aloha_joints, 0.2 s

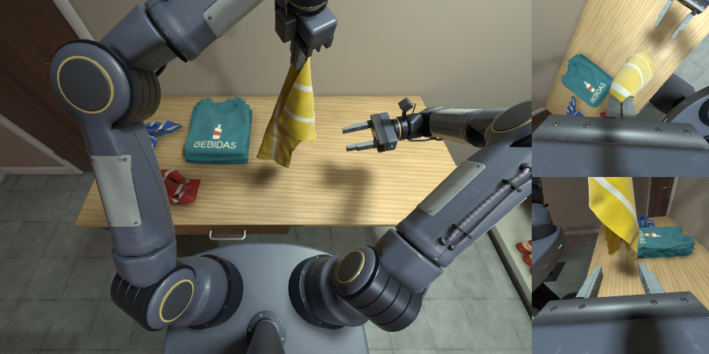R joints 33 40 2 83 41 89 -134, 473 -257 1067, 0 95 -32, 100 0 0, 59. L joints -23 44 59 55 -61 106 -2, 463 -66 1326, 29 -3 -96, -85 -47 -24, 2. Torso joints 595. Base. Head 0 60. Camera 40 -2 1591, 49 0 -87, 0 -100 0
[-0.400, 0.771, 1.032, 0.951, -1.059, 1.848, -0.044, 0.02, 0.568, 0.706, 0.029, 1.444, 0.714, 1.553, -2.342, 0.54, 0.595, 0.000, 0.000, 0.000, -0.002, 1.052]

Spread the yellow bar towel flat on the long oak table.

[-0.421, 0.780, 1.006, 0.923, -1.044, 1.871, -0.222, 0.00, 0.578, 0.716, 0.036, 1.437, 0.727, 1.571, -2.342, 0.54, 0.594, 0.000, 0.000, 0.000, 0.000, 1.052]
